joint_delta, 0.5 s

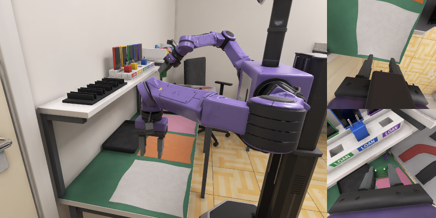R joints 149 51 51 120 50 95 59, 534 -264 1056, 63 -31 -71, -44 -90 0, 35. L joints 118 71 63 114 -49 -105 -17, 454 315 882, 1 0 -100, -100 2 -1, 48. Torso joints 646. Base. Camera 310 873 1254, 18 -92 -35, -98 -19 2

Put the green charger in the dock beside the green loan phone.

R463442598338644394286465 L500500500499500501499500 B500500500
